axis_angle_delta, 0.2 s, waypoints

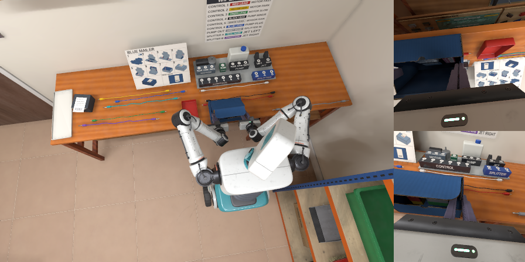R 468 -101 897, 85 0 -53, -2 -100 -3, 16. L 469 103 901, 85 0 -53, -3 100 -4, 2. Base. Camera -64 293 2217, 32 -4 -95, -14 -99 0

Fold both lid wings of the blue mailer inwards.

right position: 0.1 0.0 0.0
left position: 0.0 0.0 0.0; rotation: 0.23 -0.96 0.18 0.3; gripper: 0.0
base: 0.0 0.0 0.0
